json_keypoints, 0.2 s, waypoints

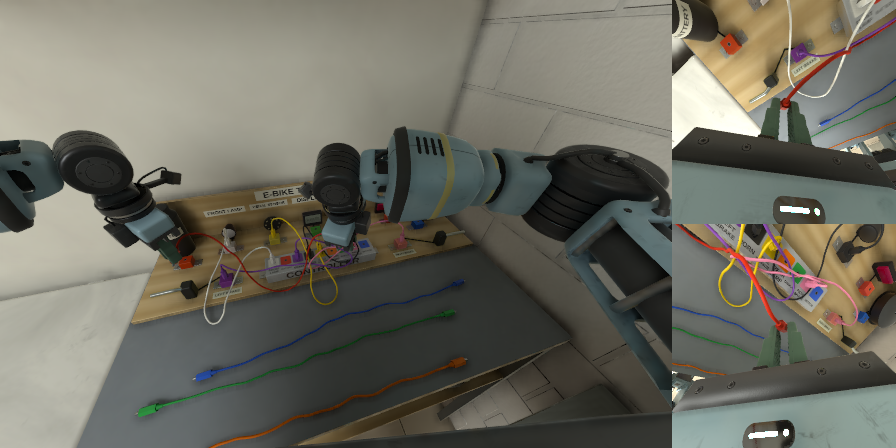R 491 -63 170, 29 -16 -94, 85 -41 33, 12. L 466 307 183, 9 1 -100, -57 -82 -6, 12. Base. Head -4 40. Camera 134 -6 524, 76 -5 -64, -7 -100 0
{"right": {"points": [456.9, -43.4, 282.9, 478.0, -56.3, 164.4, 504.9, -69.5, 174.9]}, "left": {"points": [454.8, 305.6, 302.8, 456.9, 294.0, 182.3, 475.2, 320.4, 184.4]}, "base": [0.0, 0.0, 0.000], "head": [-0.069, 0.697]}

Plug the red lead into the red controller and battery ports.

{"right": {"points": [468.8, -0.2, 277.2, 503.0, 5.8, 161.9, 517.8, -7.0, 167.4]}, "left": {"points": [477.4, 353.9, 299.8, 500.5, 335.1, 183.1, 511.3, 352.1, 184.3]}, "base": [-0.4, -0.1, 0.000], "head": [-0.071, 0.695]}
